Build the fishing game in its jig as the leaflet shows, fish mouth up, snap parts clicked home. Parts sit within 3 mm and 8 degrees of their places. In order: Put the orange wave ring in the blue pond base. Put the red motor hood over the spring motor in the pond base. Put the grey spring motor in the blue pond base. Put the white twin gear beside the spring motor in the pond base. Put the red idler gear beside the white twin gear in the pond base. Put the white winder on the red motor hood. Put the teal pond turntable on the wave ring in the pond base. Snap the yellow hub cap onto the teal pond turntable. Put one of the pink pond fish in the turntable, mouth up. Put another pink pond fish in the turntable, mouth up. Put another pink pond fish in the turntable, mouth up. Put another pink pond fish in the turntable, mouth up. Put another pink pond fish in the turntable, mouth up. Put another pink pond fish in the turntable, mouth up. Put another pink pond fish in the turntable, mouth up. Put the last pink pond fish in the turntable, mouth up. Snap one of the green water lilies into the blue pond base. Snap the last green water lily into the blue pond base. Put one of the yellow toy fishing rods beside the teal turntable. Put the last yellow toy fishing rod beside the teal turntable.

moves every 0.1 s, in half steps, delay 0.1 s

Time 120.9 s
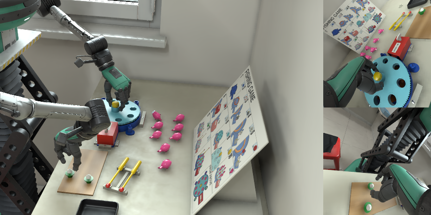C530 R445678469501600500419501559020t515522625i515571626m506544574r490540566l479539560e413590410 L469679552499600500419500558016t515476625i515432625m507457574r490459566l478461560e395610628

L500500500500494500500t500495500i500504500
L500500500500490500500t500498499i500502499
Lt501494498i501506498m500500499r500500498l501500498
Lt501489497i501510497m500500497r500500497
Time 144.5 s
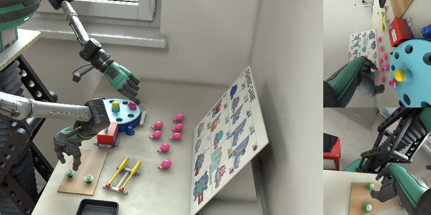C530 R445678469501600500419501559020t515522625i515571626m506544574r490540566l479539560e413590410 L486669549560578519460509591029t515484624i515423625m506456573r490460565l479461559e411604633

L552496478482504552500
L551500480481504554500
L552504481481504554500
L556510480481504554500e569504450
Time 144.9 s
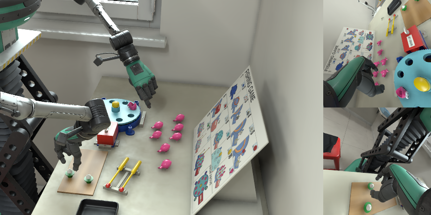C530 R445678469501600500419501559020t515522625i515571626m506544574r490540566l479539560e413590410 L495670545526596507461504592030t515484624i515423625m506456574r490460566l479461560e431597631

L558522478479504558500e556534423
L549532478478506562500e553544403
L535534481479506555500e552532399
L524540490482504547500
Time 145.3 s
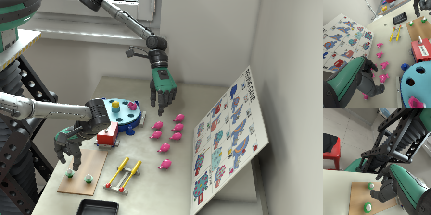C530 R445678469501600500419501559020t515522625i515571626m506544574r490540566l479539560e413590410 L505674540485599493463501593030t515484624i515423625m506456574r490460566l479461560e444601616

L514534497488502535500
L506526500492502526500
L503514503496500513500
L500508503499500504500
